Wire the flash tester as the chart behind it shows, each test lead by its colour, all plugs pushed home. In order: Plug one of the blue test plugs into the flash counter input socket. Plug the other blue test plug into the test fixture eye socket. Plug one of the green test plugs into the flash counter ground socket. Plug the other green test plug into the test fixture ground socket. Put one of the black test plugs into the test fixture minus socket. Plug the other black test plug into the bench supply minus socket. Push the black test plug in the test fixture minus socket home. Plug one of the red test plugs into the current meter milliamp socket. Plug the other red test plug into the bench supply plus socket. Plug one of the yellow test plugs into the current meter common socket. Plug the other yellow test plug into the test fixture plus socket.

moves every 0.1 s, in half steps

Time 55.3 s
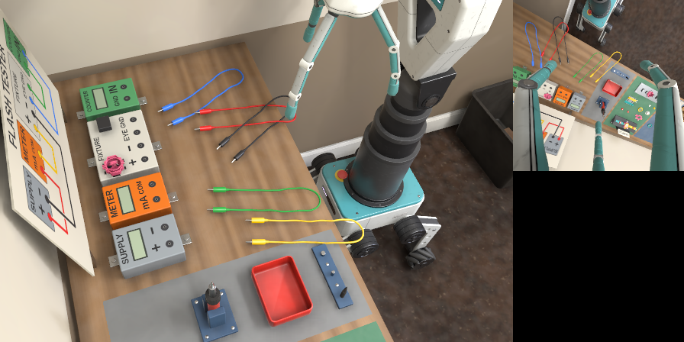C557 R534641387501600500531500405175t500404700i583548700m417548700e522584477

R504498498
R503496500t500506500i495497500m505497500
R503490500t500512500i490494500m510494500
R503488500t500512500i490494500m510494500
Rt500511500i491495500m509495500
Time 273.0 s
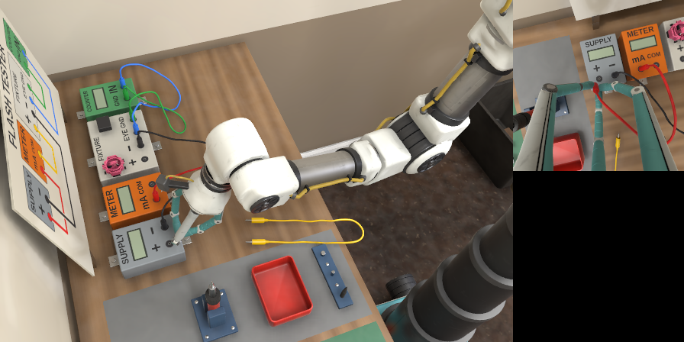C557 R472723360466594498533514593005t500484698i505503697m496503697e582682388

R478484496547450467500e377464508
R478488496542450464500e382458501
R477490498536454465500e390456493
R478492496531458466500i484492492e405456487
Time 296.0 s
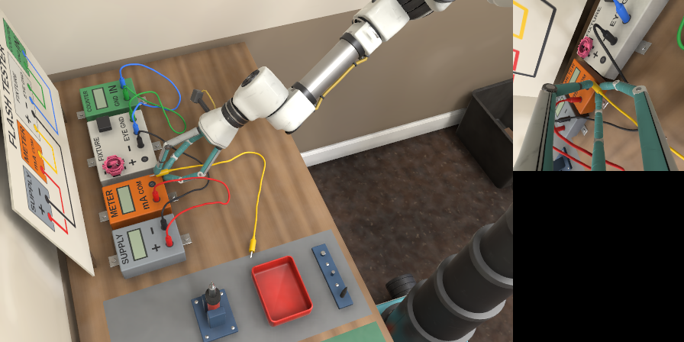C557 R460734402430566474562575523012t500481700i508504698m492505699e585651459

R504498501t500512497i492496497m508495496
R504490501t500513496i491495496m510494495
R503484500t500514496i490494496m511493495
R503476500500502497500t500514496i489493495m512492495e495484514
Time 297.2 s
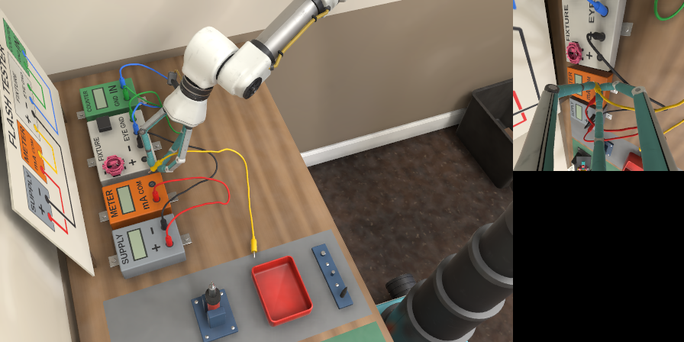C557 R457724400464590476593534486007t500486699i506505698m495505698e562633463

R484480478490540443500
R482482477495540444500
R481484478499542444500
R481488478503542445500
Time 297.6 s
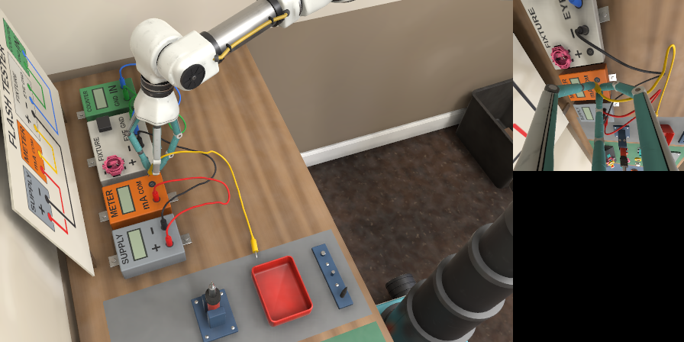C557 R456722397492597479592499460007t500486699i506505698m495505698e547637451

R482490481505538449500
R483492482508534456500
R486494485510530463500
R490494487509524472500
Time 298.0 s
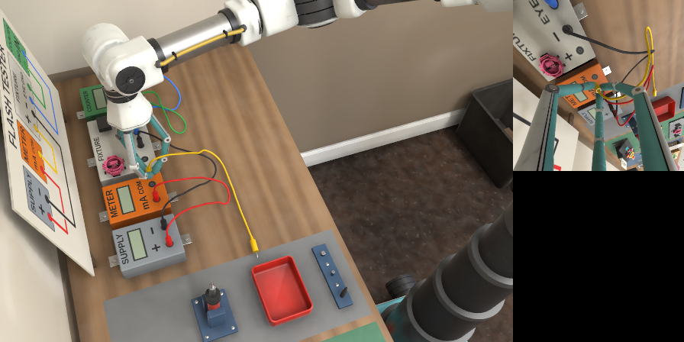C557 R454721394515597483578478441007t500486699i506505698m495505698e533638434

R496494492506514482500
hold
hold
R503498500502500501500
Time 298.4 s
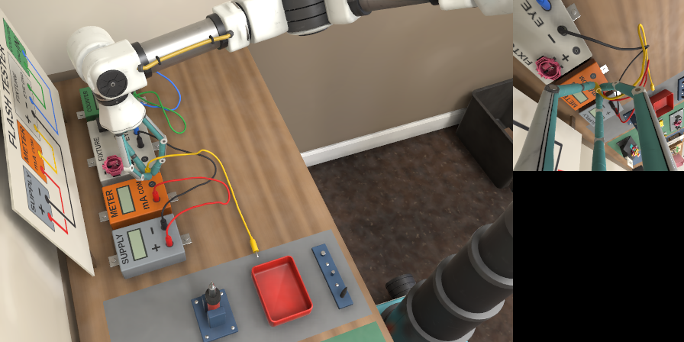C557 R453721393520597484574474438007t500486699i506505698m495505698e528637428

R503498500
hold
R503496500
R503498500
R503506500510500497500
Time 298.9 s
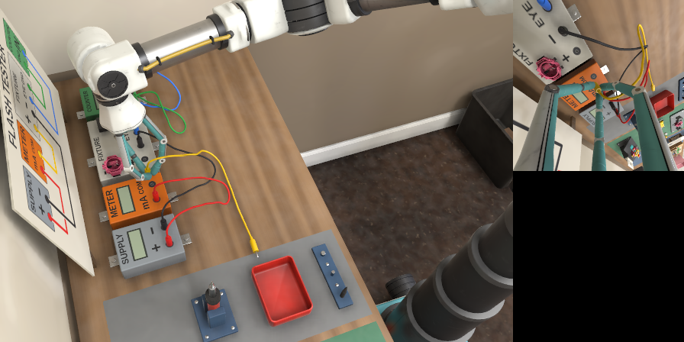C557 R453721393519597484574475438007t500486699i506505698m495505698e528637428

R504516501518500493500
R504520498516500492500
R504520498
R504514498
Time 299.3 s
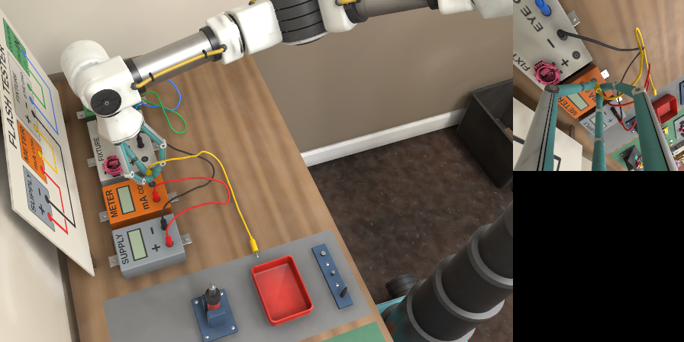C557 R454725394523597492573477436007t500486699i506505698m495505698e526637421

R504510501502500501500
R504506501
R504504498
R504504498
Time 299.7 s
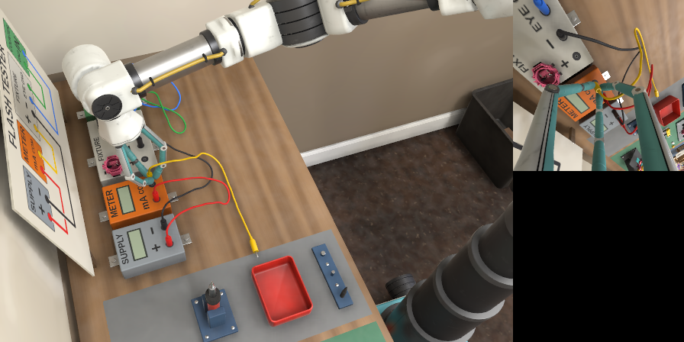C557 R454727394523597492573478436007t500486699i506505698m495505698e526638421

R504506498
hold
hold
hold
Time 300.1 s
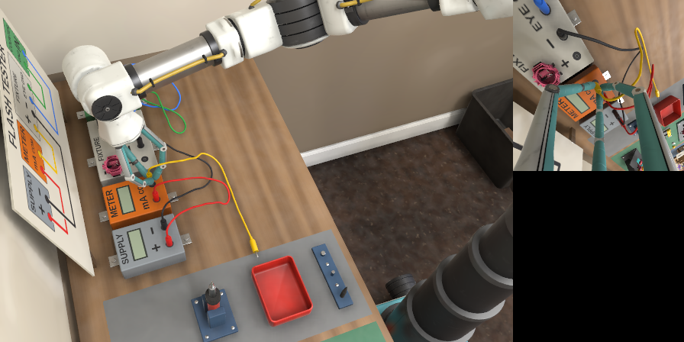C557 R453727394523597493573478436006t500487699i506505698m495506698e525638420

R506494499
R505482496
R504472495
R504466495
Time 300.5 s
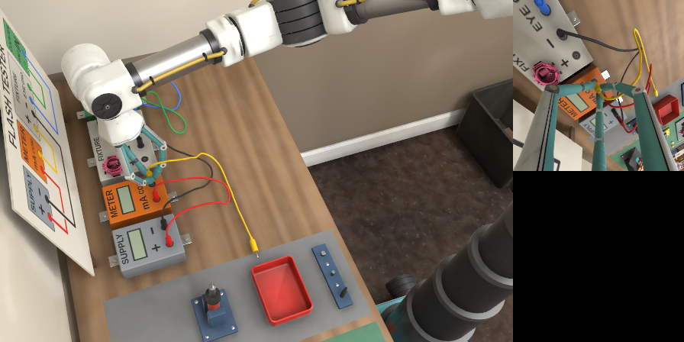C557 R454725394523597493573478436006t500486699i506505698m496505698e526637421

R502474497
R504486498
hold
hold
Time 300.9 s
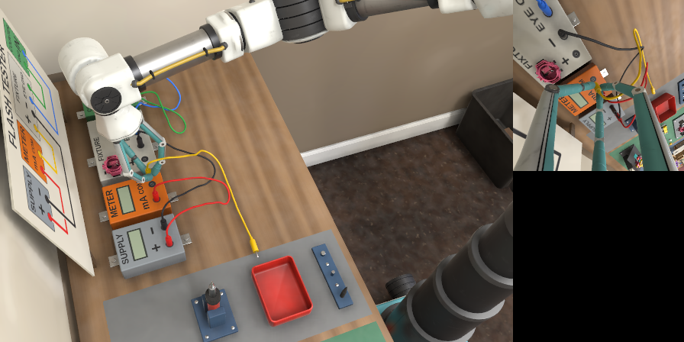C557 R454722394523597493573478436006t500486699i506505698m496505698e526637422

hold
hold
R504496498
R506494499
hold
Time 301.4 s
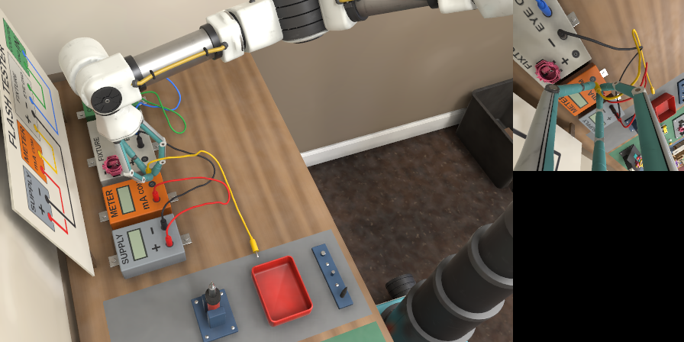C557 R454722394523597493573478436006t500486699i506505698m496505698e526637423

hold
hold
R504506498494500498500
R503516500490500497500
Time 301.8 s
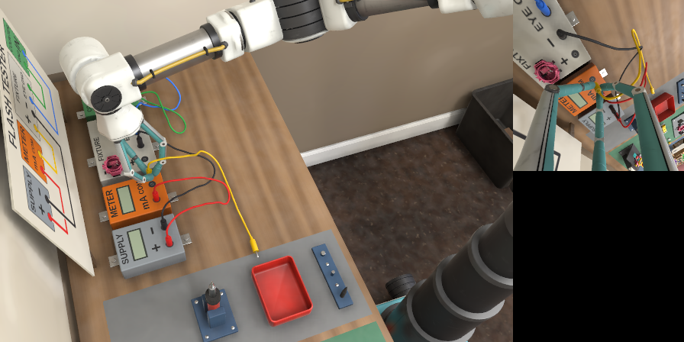C557 R454723394524597491573476436006t500486699i506505698m496505698e526637423

R503520500490500497500
R503518500
R503512500
R504508498
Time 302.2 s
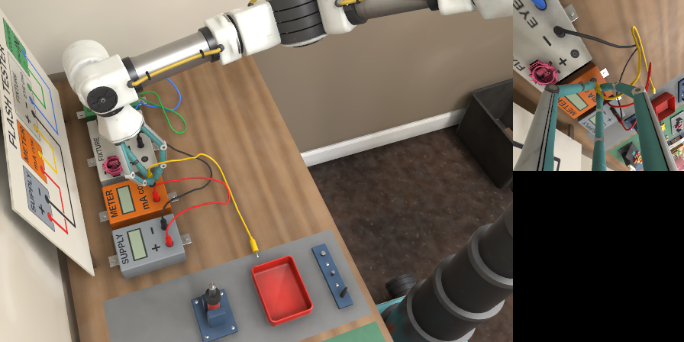C557 R454726394525596487573473437006t500486699i506505698m496505698e525637421

R504504498
R506504499
R506504499
R506506499
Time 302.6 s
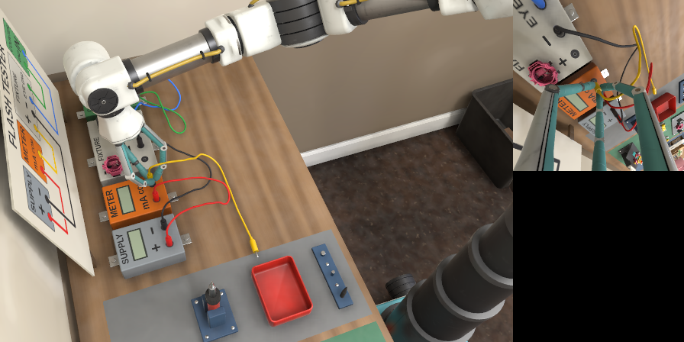C557 R454727394524596487573473437006t500486699i506505698m496506698e525638420

hold
R504506498
hold
hold
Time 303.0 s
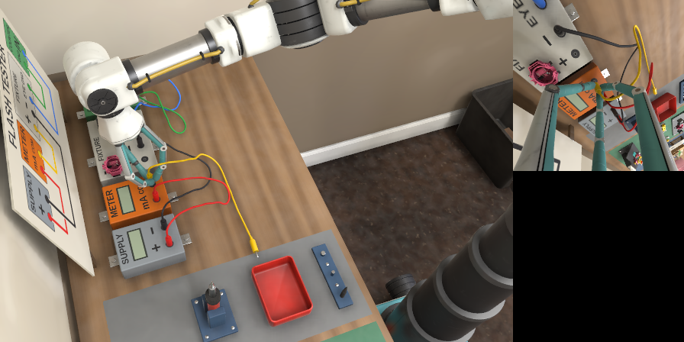C557 R454727393524596487573473437006t500487699i506505698m496506698e525638420

hold
R507494498
R505482496
R505472496
R504466495
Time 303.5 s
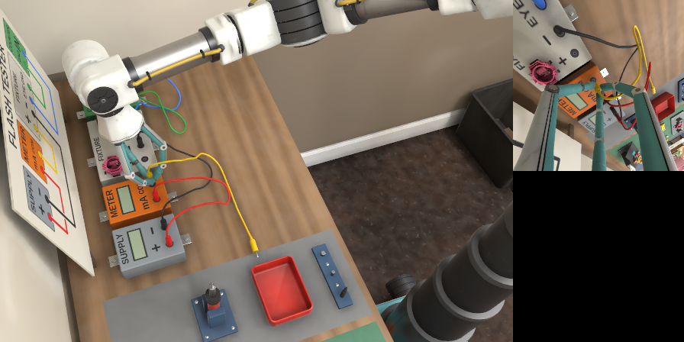C557 R454725393525596487573473437006t500486699i506505698m496505698e526637421

hold
hold
R503494500
hold
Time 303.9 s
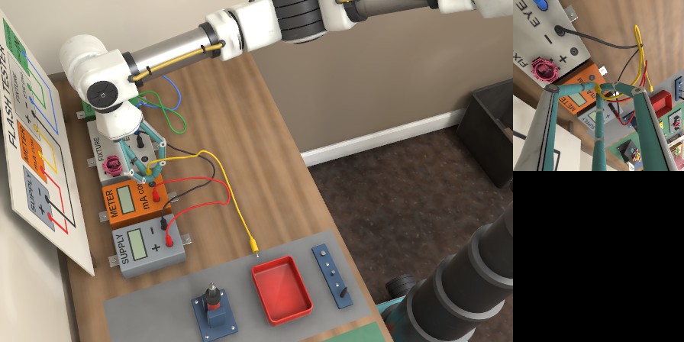C557 R454723393525596487573473437006t500486699i506505698m496505698e526637422

hold
R504496498
R504498498
R505504504502500504500
R506512509504500505500
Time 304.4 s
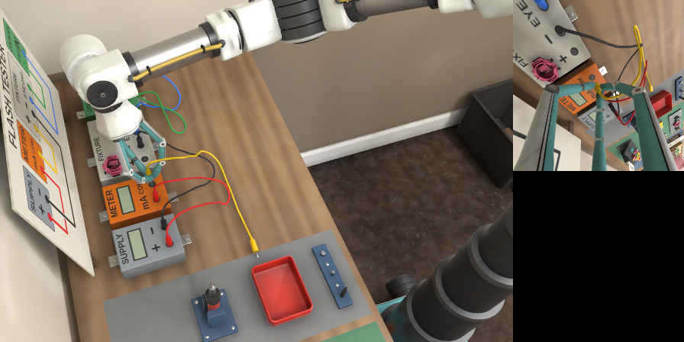C557 R454723393524596487573473437006t500486699i506505698m496505698e526637422

R506516509
R504514505
R503510500
R504506498
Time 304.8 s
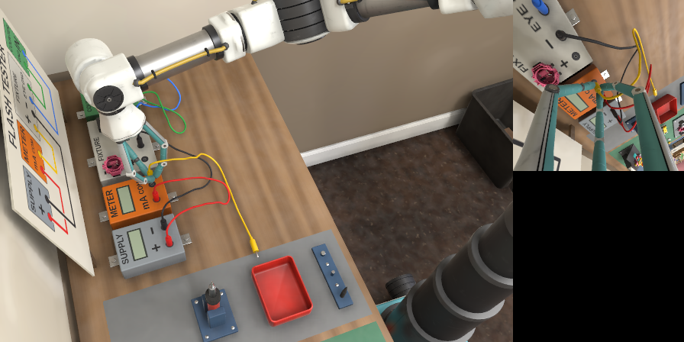C557 R454726395523597489573475437006t500486699i506505698m496505698e527638423

R504504498
R504504498
R503504500
R503504500
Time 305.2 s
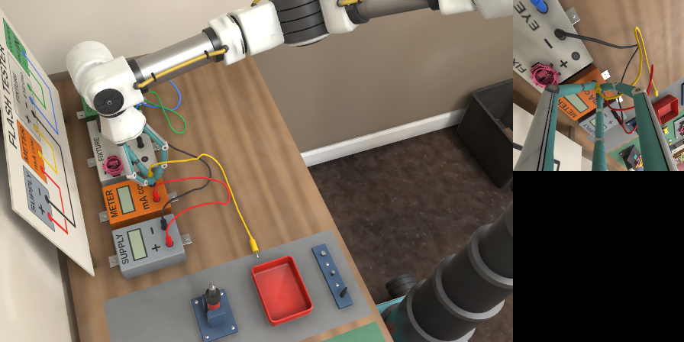C557 R454727394523597489573475437006t500486699i506505698m496505698e527638422

hold
hold
hold
R504506498t500524490i475484486m525483486
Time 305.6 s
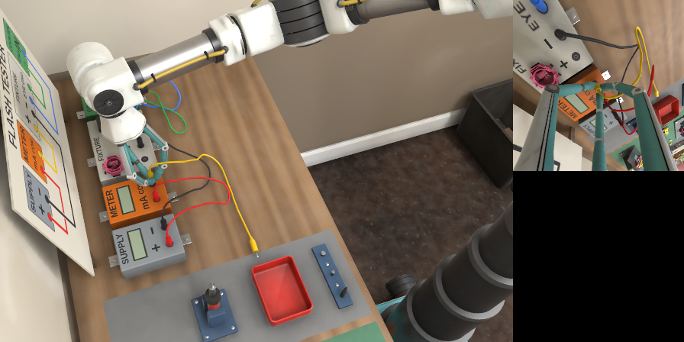C557 R454728395523597489573475437006t500487699i506505698m496505697e527638422

R504512498t500526489i471482484m528481484
R506516499t500526489i471482483
R506516499
R508516499
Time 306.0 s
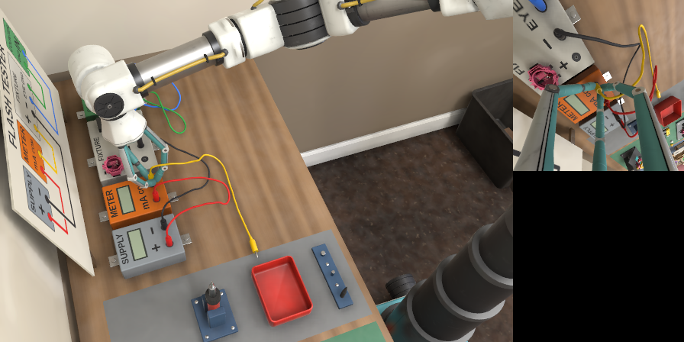C557 R454730395522597488573476437005t500488698i505506698m497507697e526639421

R508516499t500525490
R508518499
R508520499
hold
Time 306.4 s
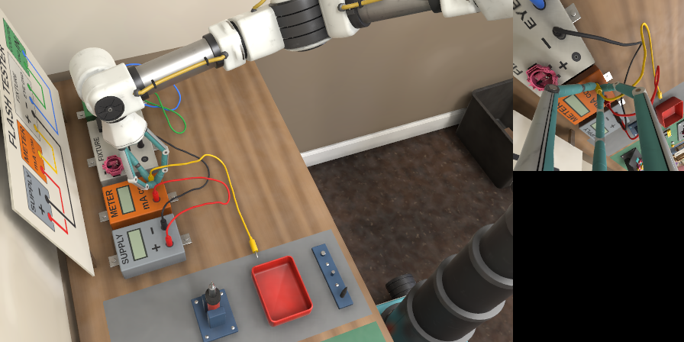C557 R454731394522597488574476437005t500488697i505506698m497507697e526639420

hold
hold
R506504499t500530487i466477479m533476479
R504498498t500535483i460474473m539472473
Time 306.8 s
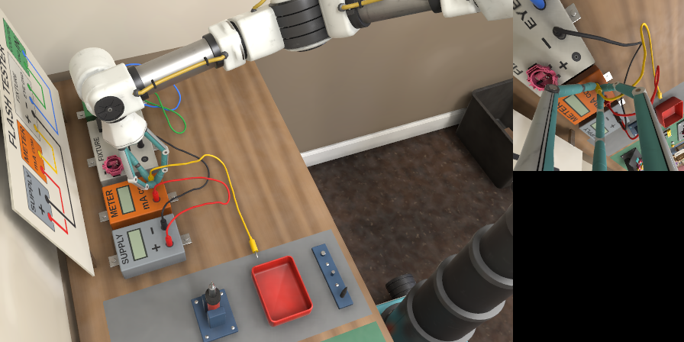C557 R454731394522597489574476437005t500488697i505506698m497507697e526639420

R504498498t500526489i471480482m528479482
R504498498t500506498i494493496m505492496
Rt500492502i511503501m487502502
Rt500491502i513505502m484504503
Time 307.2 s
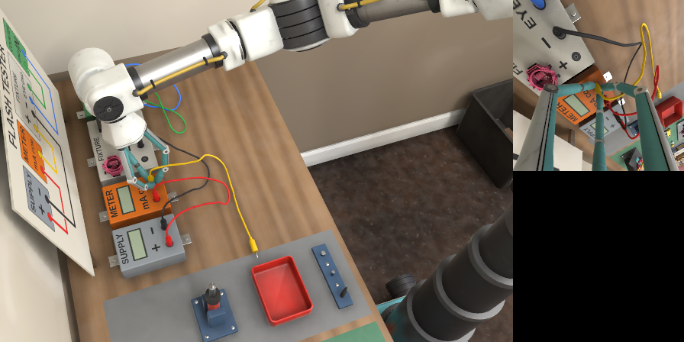C557 R454731394523597489573476437014t500484698i510507698m491507698e526639420

Rt500491502i514505502m484505503
R503496500t500496501i506503501m494503501
Ri501500501m500501500
R503490500i498499500
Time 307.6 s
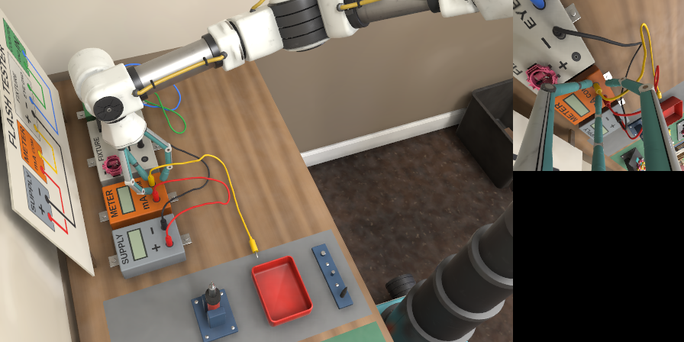C557 R454731394523597489573475437031t500479700i519511700m481511700e526639420

R502462501m502499500
R502428501500506500500t500501500m501499500
R508408499502528497500
R521408496505554494500
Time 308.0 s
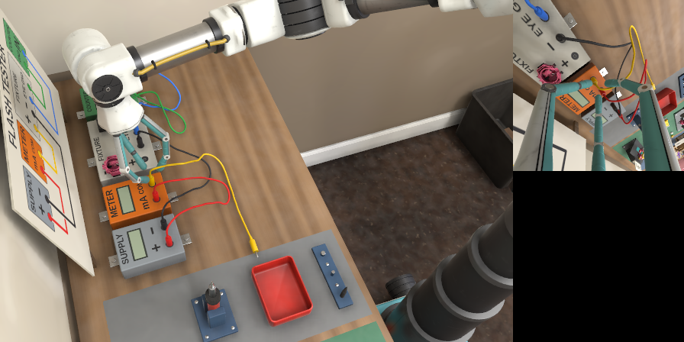C557 R454719394522597487566476429029t500479700i518510700m482510700e527637425

R536428489507580488500
R548450486509598482500t500501500i499500500m501499500
R558472483508608476500t500506498i493497498m507496498
R562486481508610473500t500501500i499500500m501499500
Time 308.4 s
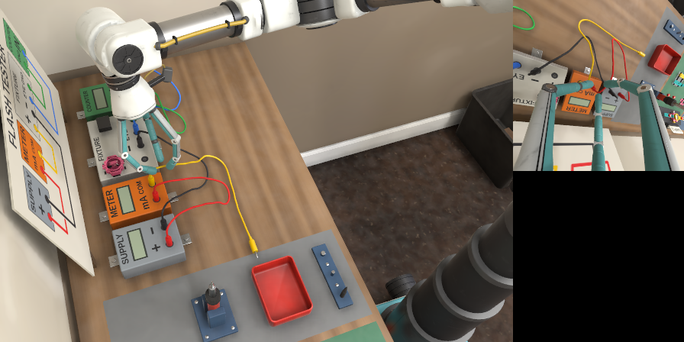C557 R462711391522595479510476403020t500483699i514508699m486508699e533639434

R564494481509610472500
R566500479508608469500t500498501
R564504481508606466500i501500500
R563506479508606463500
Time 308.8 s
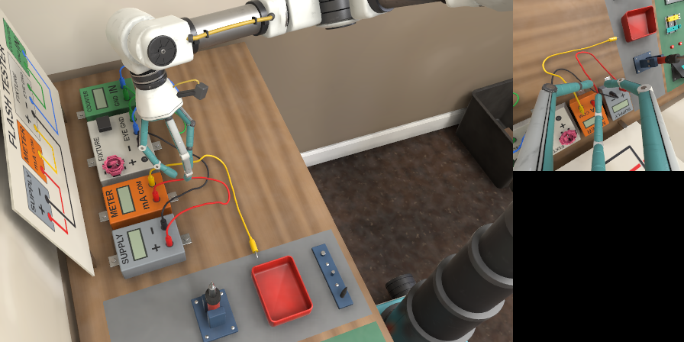C557 R474711387522592469443486419025t500481700i517510699m484509700e544645440

R563508479509606462500e553522529
R563510479508604459500
R563512479508604456500
R563512479507602453500
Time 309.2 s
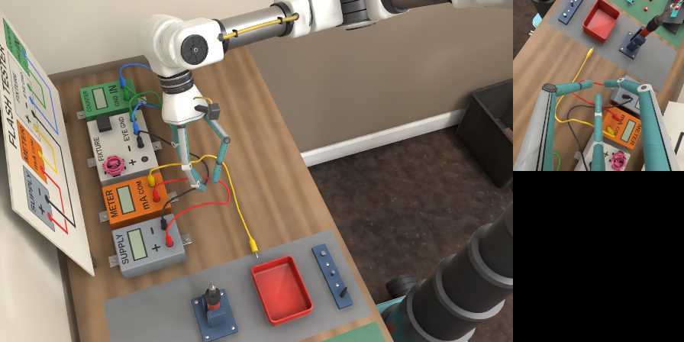C557 R485713383522588459405510472025t500481700i517509699m484509700e554649446

R562514481508600449500
R562514481508600446500
R562520481508598446500
R559524481507596443500
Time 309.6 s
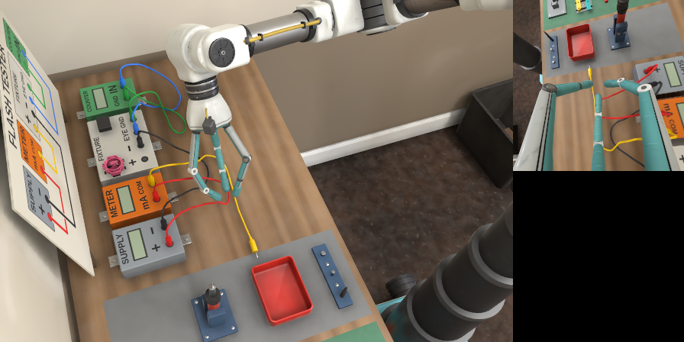C557 R496716379521584449415541532025t500481700i517509699m484509700e565654448

R556530482507594440500
R550538483507592440500e558534489
R544550481507578448500e552536481
R538558479504560458500
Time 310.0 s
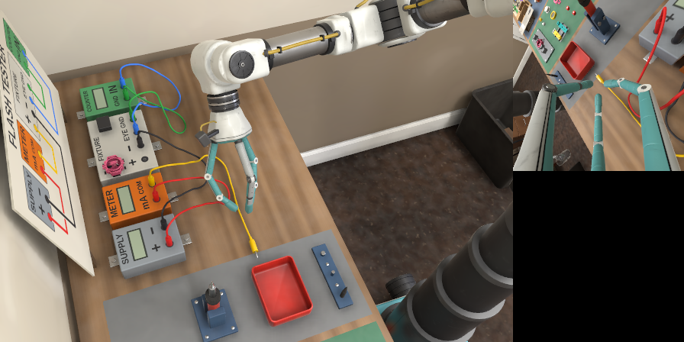C557 R504724376521578441463562569025t500481700i517509699m484509700e576660447

R528564476504534475500
R519564474
R510544480
R506520489500500500500
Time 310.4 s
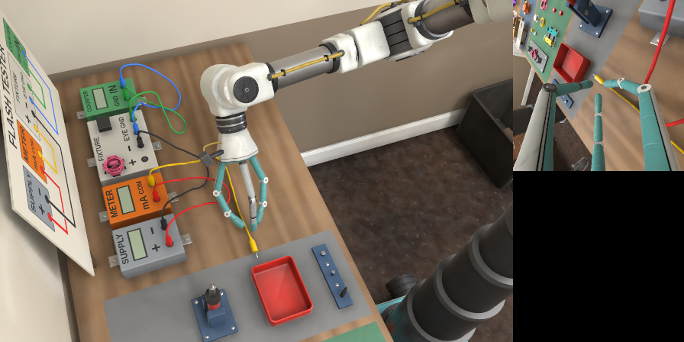C557 R507734372521577440475564573025t500481700i517509699m484509700e580664442

hold
hold
hold
R505506486
R508516476
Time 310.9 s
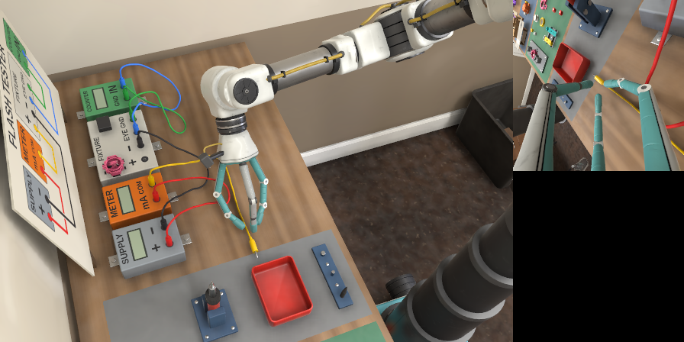C557 R507735371521577440475564573025t500481700i517509699m484509700e580665442

R510524467
R508526466
R508528469
R508532479
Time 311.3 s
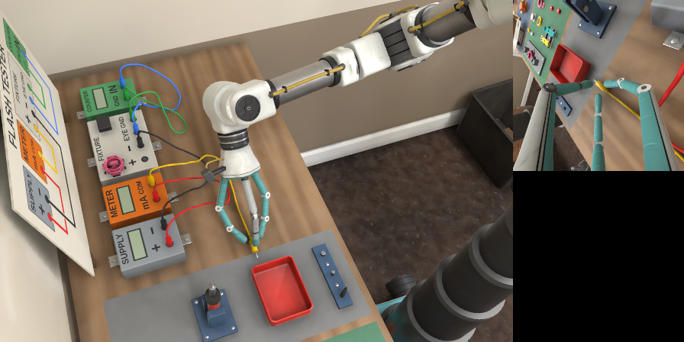C557 R509740365521577440475564573025t500481700i517509699m484509700e580667438

R507532488
R505528494
R504520498i501502501
Rt500506500i498502502m504503501
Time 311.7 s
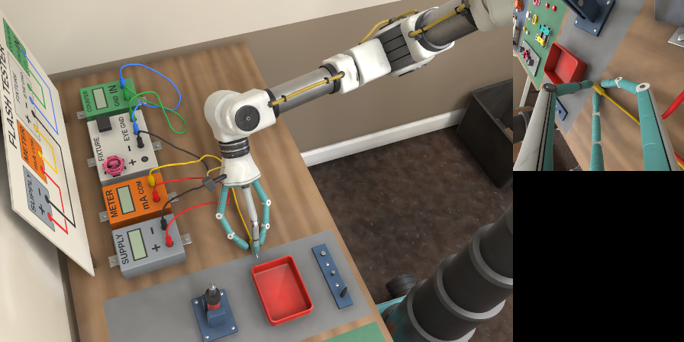C557 R509744364520577439475564573020t500481700i514503697m485502697e580669436

hold
Rt500501500i498504503m504505502
Ri497504502m504505502
Ri497504502m500507502
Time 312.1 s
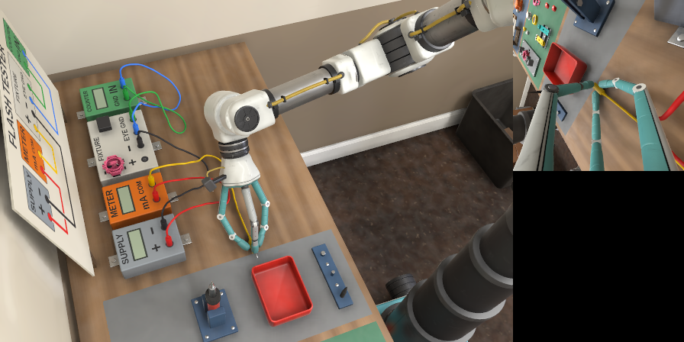C557 R509744364520577439475564573014t500483700i511501698m488500698e580669436

Ri500506502
Rt500506498i496504500m505504500
Rt500509497i493501498m509502498
R508506496
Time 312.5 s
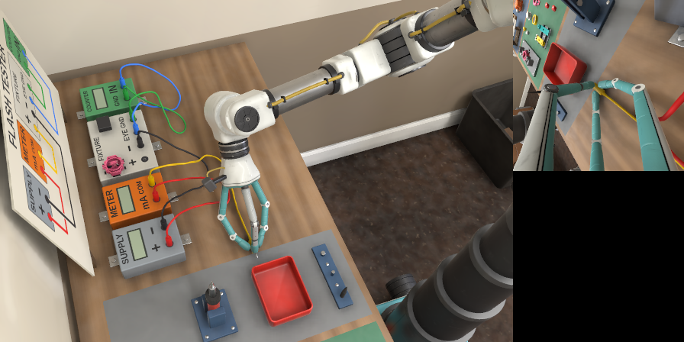C557 R509744364520577439475564573012t500484699i510500697m489500697e580669436

R507498498i493501499
R507490498m508501499
R506484499t500505499m507500499
R506476499i491498497m508498498
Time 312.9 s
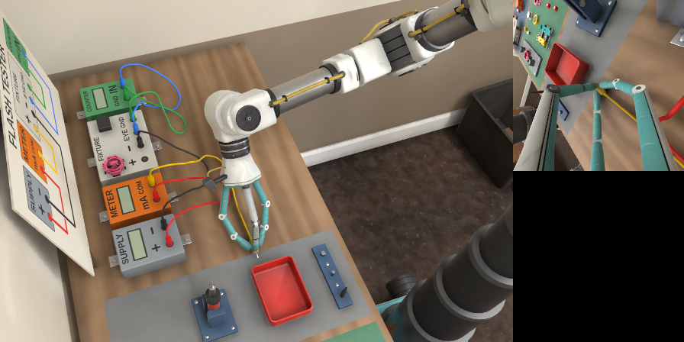C557 R509742364521577440475564573009t500490698i510503699m489503698e580669436

R503468500i490497496m509497497
R503472500t500500501
R501482498
R503492500i491498497
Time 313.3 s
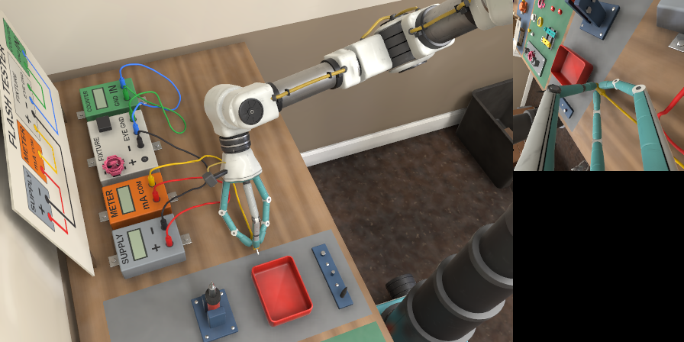C557 R509739364521577440475564573009t500489699i510502698m489502698e580668438

Rt500500499
Rm510498497
hold
hold
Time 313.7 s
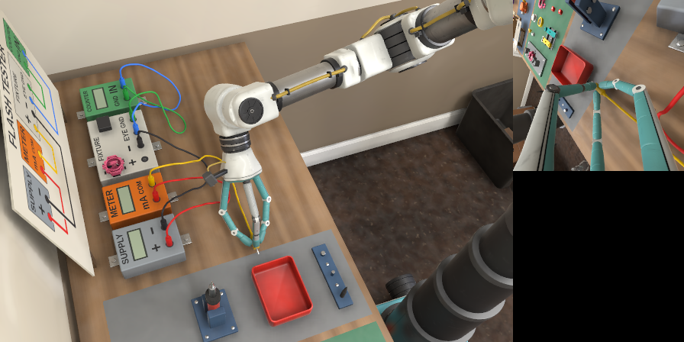C557 R509738364521577440475564573009t500489698i510502698m489502698e580668438

Rt500500501i491499497m509499497
R501498498
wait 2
R501498498m510498497
Ri490499497
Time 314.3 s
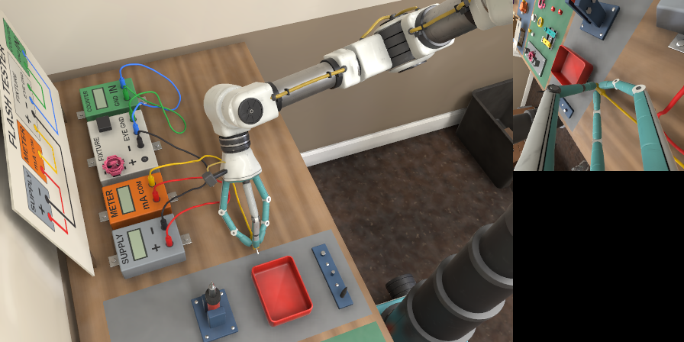C557 R509739364521577440475564573009t500489699i510503698m489502698e580668438

Rm510499497
R502494501502502501500
R495472506504510501500
R488446516507522500500
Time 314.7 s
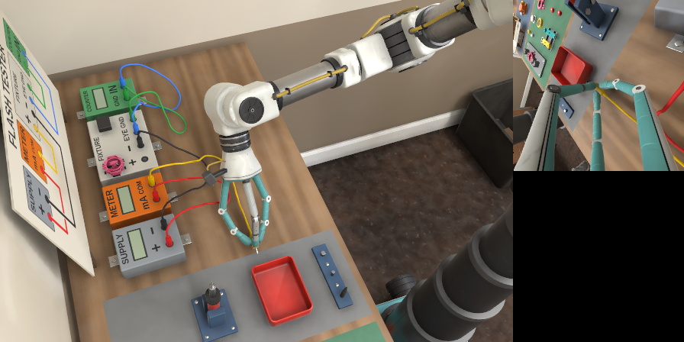C557 R509737364519578440476563574009t500489699i510503698m489502698e581667438

R482420524509536502500
R477406530510546503500
R468404536510554503500
R458412546509558504500e538496513
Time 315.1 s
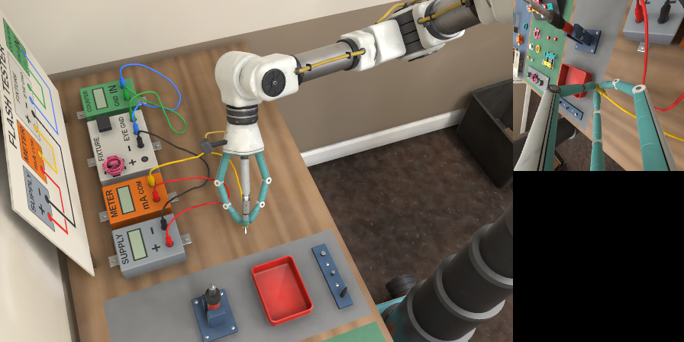C557 R503722370502582442496558582009t500489699i510503698m489502698e587665444

R445436557506558505500
R437458565504558505500
R429480572501560506500
R425490577498560506500
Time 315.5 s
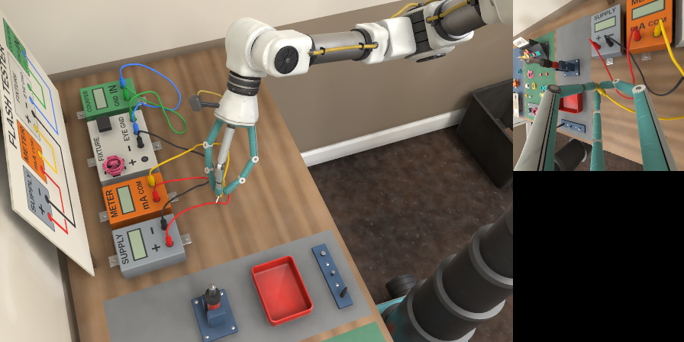C557 R489713382479583448525556579009t500489699i510503698m489502698e593666443

R427498575497560508500
R427498575496558509500
R425500574492558511500
R425502574489558512500
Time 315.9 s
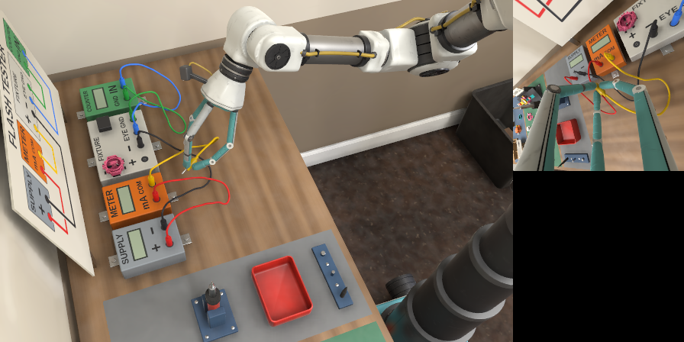C557 R474713397457580457549560563009t500489699i510503698m489502698e595671436

R426512569488558513500
R429526562486556515500m510499497
R444552541485552516500e503544392
R463570520484546515500e504548361
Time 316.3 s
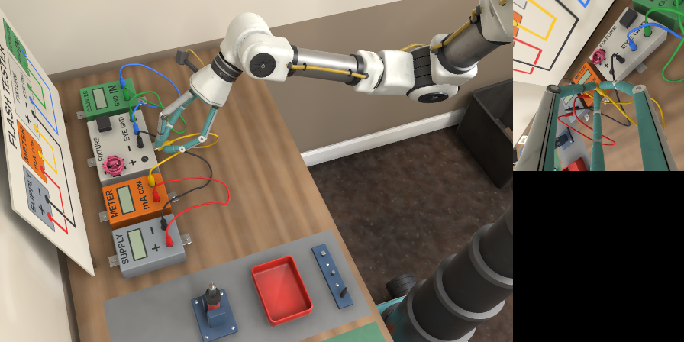C557 R459718409438572468562570537009t500489699i510503698m489502698e595677423

R480580500489532512500e499538367
R490574493495518506500t500505499i491497498m509498498
R495556494t500505498
R501536498m510498497
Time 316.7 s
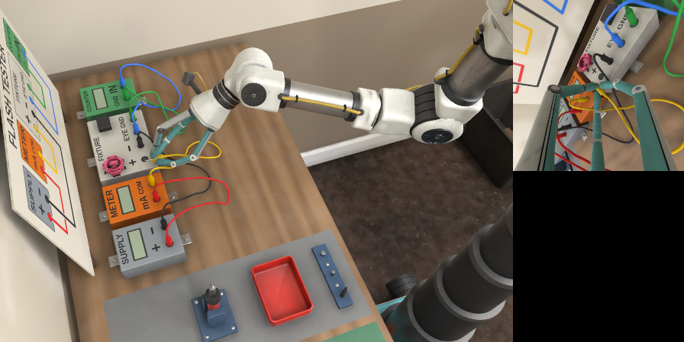C557 R456731410430567474563574523008t500491698i510503699m489502699e595682405

R503516500t500504499i490497497m511498497
hold
hold
R501504498
hold
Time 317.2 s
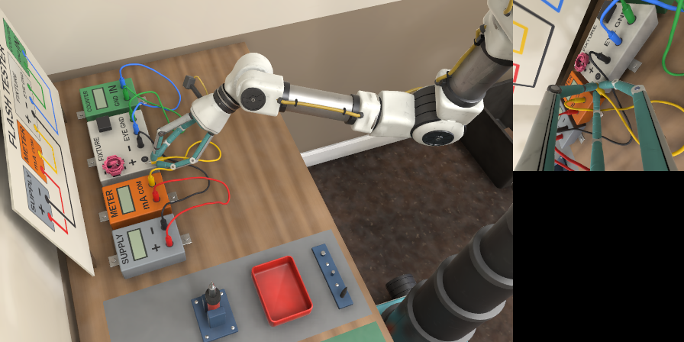C557 R455733410430567475562575523007t500491698i509502699m489502699e595682404

hold
R506508499t500501499i494500498m507501498
R510510500t500495501i501504500m500505500
R513514500t500492501i506507500m496507500
R514514501t500493501i506509501m495509501
